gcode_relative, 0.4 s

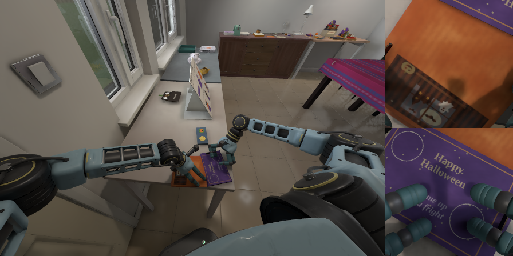R 360 -271 18, -17 59 -79, 96 28 0, 34, tips 19 -25 109, 19 25 109, -19 25 110, -19 -24 109. L 383 -147 18, 7 -39 -92, -98 -18 0, 112, tips 19 77 124, 19 -77 125, -19 -77 124, -19 76 124. Base. Head -25 46. Camera 124 -35 574, 63 -29 -72, -42 -91 0

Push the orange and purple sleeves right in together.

T1 G91 G1 X0.0 Y0.0 Z0.0 A0.0 B0.0 C0.0 S33.4
T2 G91 G1 X5.0 Y2.0 Z-0.4 A-0.1 B-0.2 C2.6 S111.7
